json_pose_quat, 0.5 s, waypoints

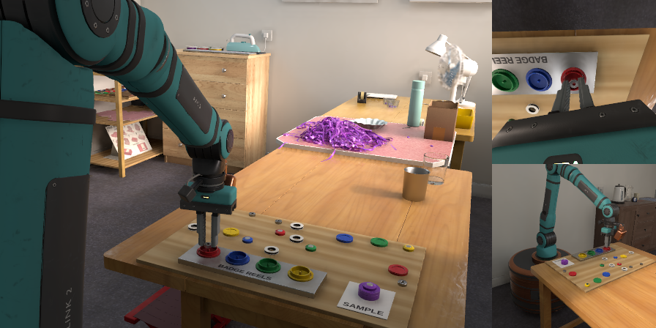R 668 -12 51, 0 0 -100, 0 100 0, 17. Camera -244 -292 508, 94 21 -29, 22 -97 3
{"arm": {"position": [0.668, -0.012, 0.051], "rotation": [0.001, -0.001, -1.000, -0.001], "gripper": 0.017}}

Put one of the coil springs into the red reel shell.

{"arm": {"position": [0.668, -0.012, 0.043], "gripper": 0.011}}
